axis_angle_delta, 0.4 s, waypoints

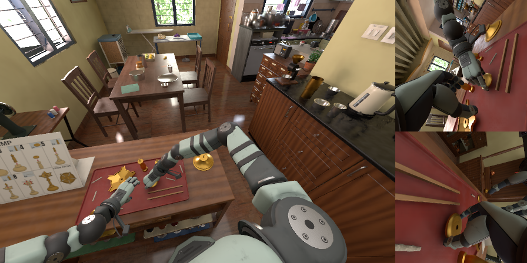R 491 42 870, 41 14 -90, -36 93 -2, 34, tips 13 5 106, 13 68 106, 5 36 56, -9 34 50. L 448 112 950, 40 -10 -91, -64 69 -36, 52, tips 13 -7 105, 18 -72 105, 3 -72 105, -10 -72 102. Base. Head -27 46. Camera 127 -36 1546, 62 -32 -72, -46 -89 0

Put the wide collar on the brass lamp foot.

right position: 0.0 0.1 3.3; rotation: 0.34 -0.94 0.01 0.2; gripper: 1.9; thumb: 0.0 1.2 -0.1; index: 0.1 -1.2 -0.1; middle: 0.0 0.0 -0.3; ring: 0.0 0.1 -0.3
left position: -0.1 0.0 0.1; gripper: 5.2; thumb: 0.0 0.0 0.0; index: 0.0 0.0 0.0; middle: 0.0 0.0 0.0; ring: 0.0 0.0 0.0
base: 0.0 0.0 0.0
